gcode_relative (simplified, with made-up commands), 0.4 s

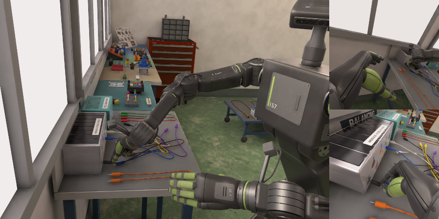R 647 -230 43, 44 -13 -89, -26 -97 1, 0, tips 12 45 122, 17 52 124, 7 44 71, -10 40 63, -21 39 56. L 524 163 192, -2 -85 -53, -96 17 -24, 96, tips 15 12 123, 21 -106 124, 4 -106 125, -13 -107 122, -28 -104 102. Base. Camera 833 654 602, -37 -86 -36, -92 38 6

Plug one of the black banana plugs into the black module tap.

T1 G91 G1 X7.6 Y0.0 Z-0.2
T1 M100 (thumb) -1.3 -8.5 3.6
T1 M100 (index) -2.2 9.2 4.1
T1 M100 (middle) 0.0 0.0 -1.0
T1 M100 (ring) -0.9 0.9 -0.3
T2 G91 G1 X0.4 Y-0.1 Z-0.2
